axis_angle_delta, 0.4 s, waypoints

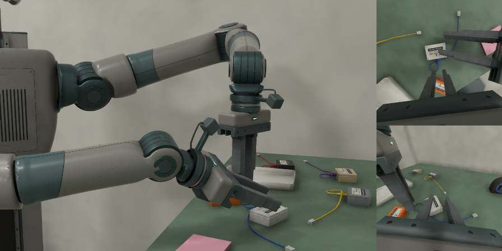R 557 480 62, 3 91 -42, 96 -15 -24, 39. L 464 486 63, -1 0 -100, 28 -96 0, 22. Camera 1159 -20 323, -88 46 -15, 46 89 1

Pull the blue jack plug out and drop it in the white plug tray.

right position: -0.1 1.5 -3.4
left position: 1.5 0.6 -3.8; rotation: 0.10 -0.73 0.67 0.7; gripper: 1.6
